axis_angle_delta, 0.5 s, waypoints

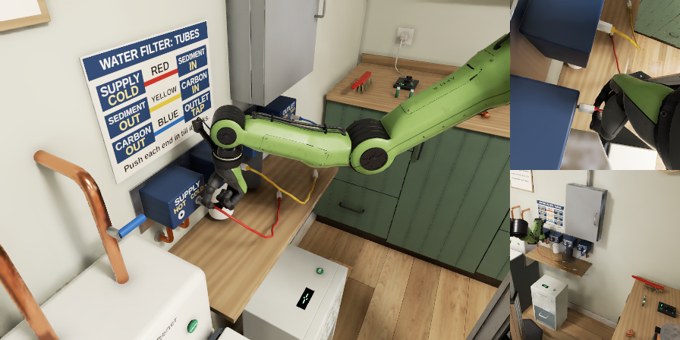R 666 -188 173, 52 36 -77, -57 -53 -63, 0, tips 15 37 106, 19 54 108, 6 45 63, -10 43 56. Base. Camera 568 413 701, -1 -82 -57, -100 1 -1

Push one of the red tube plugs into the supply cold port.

position: 0.9 -0.4 0.2; rotation: -0.25 -0.95 -0.20 0.4; thumb: 0.6 2.1 -1.4; index: 0.4 -2.0 -1.5; middle: 0.0 0.0 0.0; ring: 0.0 0.0 0.0
